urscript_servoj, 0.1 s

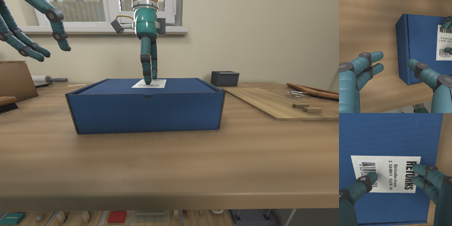R joints 124 28 -75 69 -86 92 -114, 560 55 851, 2 0 -100, 100 4 2, 58, tips 0 -39 145, 12 36 146, -12 36 146. L joints 68 87 -14 125 -89 83 -34, 493 250 916, 38 -26 -89, -5 -97 25, 40, tips 0 29 145, 12 -28 146, -12 -28 146. Torso joints 336. Base. Head 0 22. Camera 181 0 894, 93 0 -38, 0 -100 0
servoj([2.1713, 0.4886, -1.3143, 1.1984, -1.5023, 1.6119, -1.9946]) # right
rq_move(138) # right
set_thumb([0.000, -0.039, 0.145]) # right
set_index([0.012, 0.036, 0.146]) # right
set_middle([-0.012, 0.036, 0.146]) # right
servoj([1.1946, 1.5249, -0.2425, 2.1875, -1.5530, 1.4493, -0.5855]) # left
rq_move(174) # left
set_thumb([0.000, 0.029, 0.145]) # left
set_index([0.012, -0.028, 0.146]) # left
set_middle([-0.012, -0.028, 0.146]) # left
set_torso([0.336])
set_base([0.000, 0.000, 0.0000])
set_head([-0.0005, 0.3855])

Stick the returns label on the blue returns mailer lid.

servoj([2.1900, 0.5105, -1.2981, 1.2155, -1.4798, 1.6375, -1.9787]) # right
rq_move(100) # right
set_thumb([0.000, -0.045, 0.145]) # right
set_index([0.012, 0.049, 0.147]) # right
set_middle([-0.012, 0.049, 0.147]) # right
servoj([1.1961, 1.5260, -0.2413, 2.1897, -1.5520, 1.4502, -0.5834]) # left
rq_move(173) # left
set_index([0.012, -0.028, 0.147]) # left
set_base([0.000, 0.000, -0.0002])
